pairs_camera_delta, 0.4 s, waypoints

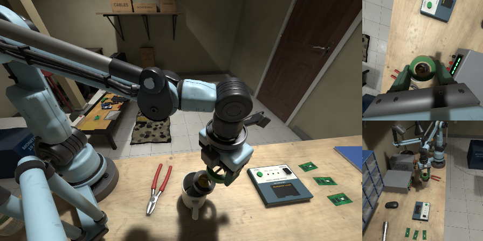R 96 123 332, 11 72 69, 57 52 -64, 60. Camera 477, 0 -77 -63

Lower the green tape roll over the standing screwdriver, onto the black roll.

position x=-20 y=+29 z=+21 rotation rx=+0.0 ry=-0.1 rz=+0.1 grip=-10
